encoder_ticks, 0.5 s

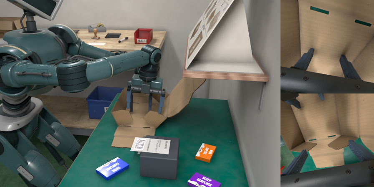R joints 99 27 -95 81 -76 94 -37, 503 -124 93, -11 1 -99, 99 0 -11, 110. L joints 66 20 -64 93 74 -92 -24, 469 11 17, 1 -28 -96, 100 2 0, 69. Torso joints 273. Base. Camera 630 -1094 568, -13 91 -39, 99 14 -1
3177,2360,967,2964,1180,3116,1631,110,2799,2279,1320,3101,2892,998,1773,69,273,0,0,2048

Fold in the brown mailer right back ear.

3173,2393,965,3061,1174,3099,1687,110,2787,2278,1308,3094,2877,1011,1770,70,272,0,0,2048
